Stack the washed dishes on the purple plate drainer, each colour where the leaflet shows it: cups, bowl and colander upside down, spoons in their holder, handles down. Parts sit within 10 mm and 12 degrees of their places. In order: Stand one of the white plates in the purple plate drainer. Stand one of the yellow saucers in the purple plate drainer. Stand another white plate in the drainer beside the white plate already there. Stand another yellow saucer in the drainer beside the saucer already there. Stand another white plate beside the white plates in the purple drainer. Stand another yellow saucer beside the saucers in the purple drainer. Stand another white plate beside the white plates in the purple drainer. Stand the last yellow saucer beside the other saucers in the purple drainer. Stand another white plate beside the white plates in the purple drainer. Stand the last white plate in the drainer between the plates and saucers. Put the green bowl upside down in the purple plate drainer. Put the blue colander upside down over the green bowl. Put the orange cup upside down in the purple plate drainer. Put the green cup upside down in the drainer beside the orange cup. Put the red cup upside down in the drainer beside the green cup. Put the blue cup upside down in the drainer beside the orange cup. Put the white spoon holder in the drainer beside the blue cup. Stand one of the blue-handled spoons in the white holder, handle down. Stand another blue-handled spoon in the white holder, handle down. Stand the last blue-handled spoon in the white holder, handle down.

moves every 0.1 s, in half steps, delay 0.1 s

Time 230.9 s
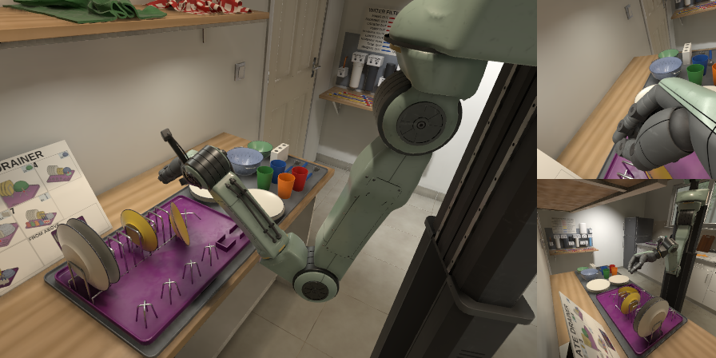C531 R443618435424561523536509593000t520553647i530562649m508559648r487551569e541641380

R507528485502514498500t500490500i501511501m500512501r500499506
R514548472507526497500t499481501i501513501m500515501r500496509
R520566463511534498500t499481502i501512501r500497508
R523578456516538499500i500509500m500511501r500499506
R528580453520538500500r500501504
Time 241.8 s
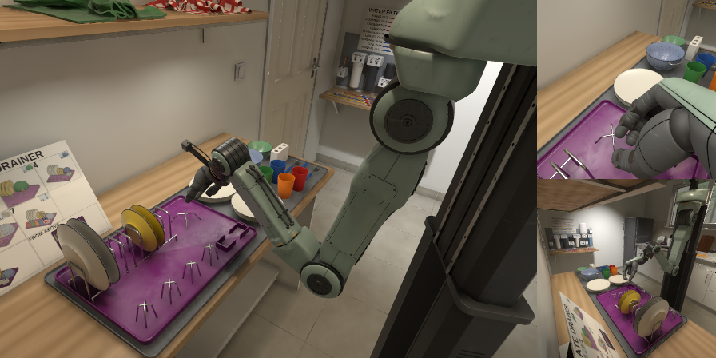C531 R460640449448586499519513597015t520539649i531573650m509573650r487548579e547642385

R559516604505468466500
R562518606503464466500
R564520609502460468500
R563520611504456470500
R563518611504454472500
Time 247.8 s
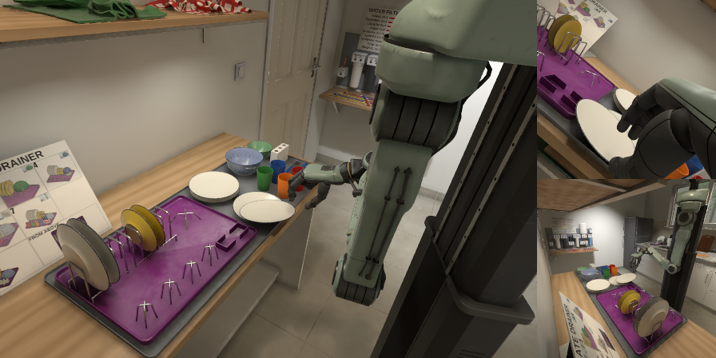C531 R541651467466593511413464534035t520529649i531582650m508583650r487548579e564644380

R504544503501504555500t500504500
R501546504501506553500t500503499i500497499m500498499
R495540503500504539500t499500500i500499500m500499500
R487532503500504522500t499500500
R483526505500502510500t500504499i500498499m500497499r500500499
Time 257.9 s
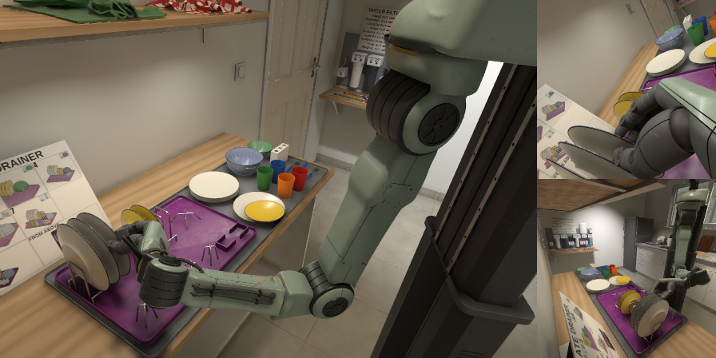C531 R425639394414541530536508593013t519541648i530573650m509573650r487550576e544642371

R502498498t500493501
R507494493t500493501
R515486489
R526474483500500498500t500495501
R538468481501500496500
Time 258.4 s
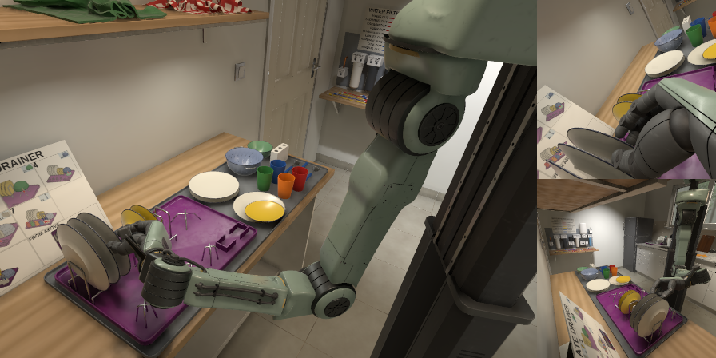C531 R427637393414541530536508593017t520537648i530573650m508573650r487548579e546642371

R550472494498498487500t500501500
R560482514495494476500t500505500
R569500541491486462500
R572514559488480451500
R570518565488476449500
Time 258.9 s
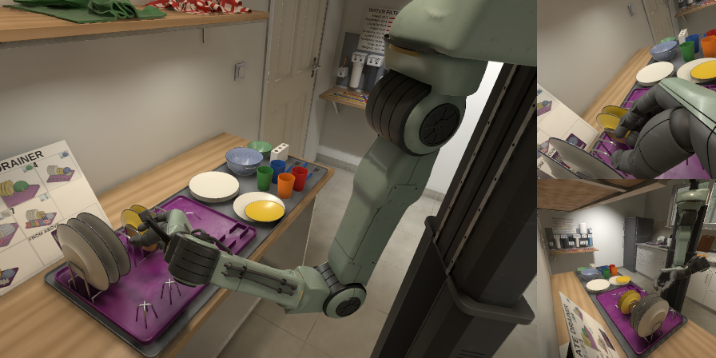C531 R443633395422558523531505595016t520538649i530573650m508573650r487548579e553643373

R569520563490474451500
R566520558491472455500
R562518555491472463500
R559516553492472468500
R555514552494472470500
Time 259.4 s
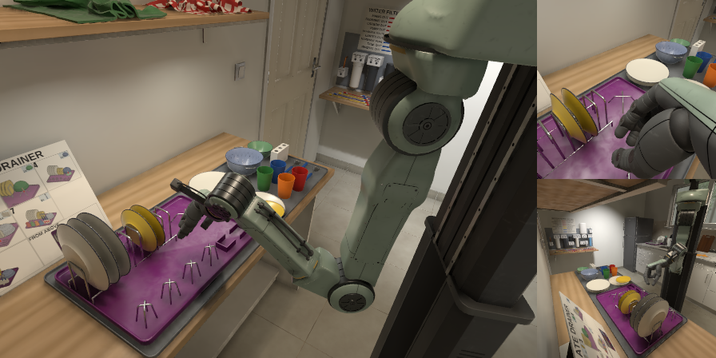C531 R463640411451587497507507599015t520539649i530573650m508573650r487548579e559644376

R553514550495470474500
R553514550497470477500
R554514548496470479500
R552514547497468483500
R554514548498466487500
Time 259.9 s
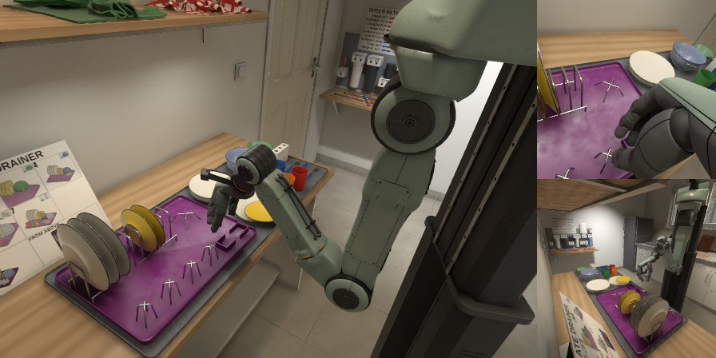C531 R479644424476595480480515597015t520539649i530573650m508573650r487548579e560644377

R554514548498466489500
R552512547500466490500
R552512547501466494500
R552514547503464496500
R553514550504464499500
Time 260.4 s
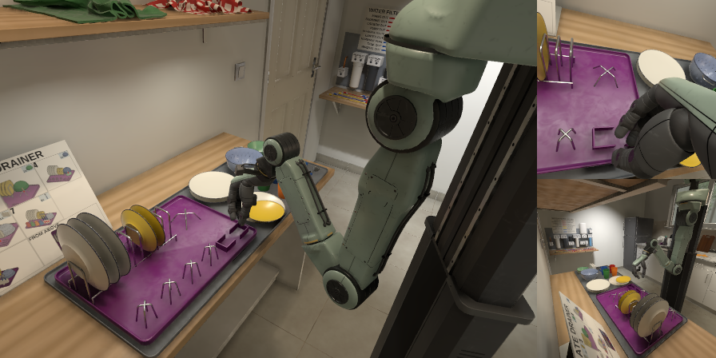C531 R495648437493596473451520585015t520539649i530573650m508573650r487548579e561644379

R555512550506464501500
R557512550507462504500
R559514553509460506500
R561514553512460511500
R561514553516460513500
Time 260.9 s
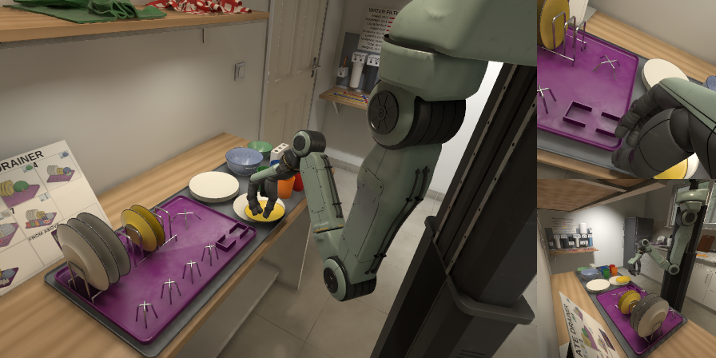C531 R511652451499597478422514562015t520539649i530573650m508573650r487548579e561643383

R562512555519460516500
R568512559525460519500
R570512559528464522500
R558510546525472519500
R538504532520482514500
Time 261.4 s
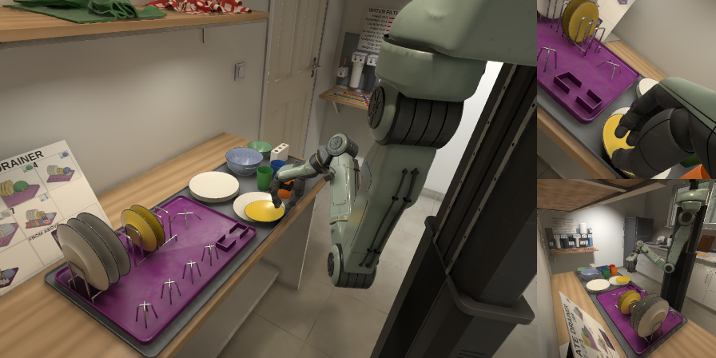C531 R529655468486599496405488528015t520539649i530573650m508573650r487548579e564643390

R519502516511492506500
R505502503504498501500
hold
hold
R500506500500502508500m500501500
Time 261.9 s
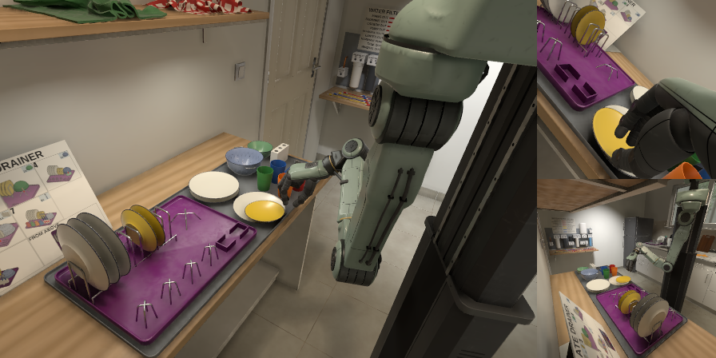C531 R534656472479598504404479518015t520539649i530573650m508573650r487548579e565642392

R498516498502502521500t500496499i500504499m500504500
R499528496503504535500m500505500
R498538498502508549500t500496500i500504500
R498542498503510554500
R498542500505510548500
